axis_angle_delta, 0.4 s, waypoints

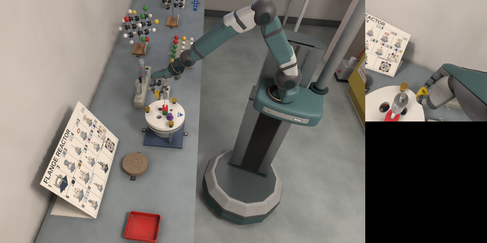R 252 -557 242, 25 -5 -97, -1 -100 5, 8, tips 15 30 124, 16 60 125, 7 45 63. Base. Camera 1177 -126 1173, -64 -20 -74, -36 93 5

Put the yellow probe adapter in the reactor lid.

position: -0.5 5.6 -3.0; rotation: 0.26 0.11 0.96 1.6; gripper: 0.0; thumb: 0.1 1.0 -0.3; index: 0.1 -0.9 -0.3; middle: 0.0 0.0 0.0
base: 0.0 0.0 0.0
